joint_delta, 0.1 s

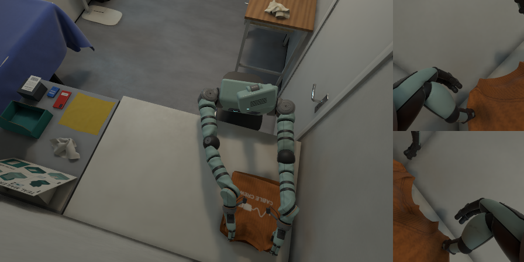R joints 118 18 -45 26 51 -56 46, 872 -15 112, 41 5 -91, 90 12 41, 45, tips 13 11 104, 18 68 105, 4 68 105. L joints 109 25 2 28 34 -60 13, 899 187 111, 40 -5 -91, -90 12 -41, 45, tips 13 -11 104, 17 -68 105, 4 -68 105. Torso joints 56. Base. Camera 920 -181 1315, -41 -6 -91, -17 99 1

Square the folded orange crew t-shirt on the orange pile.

R501503502507501492503501t500500500i500500500m500500500 L502501501502501494502501t500500500i500500500m500500500 B500500500
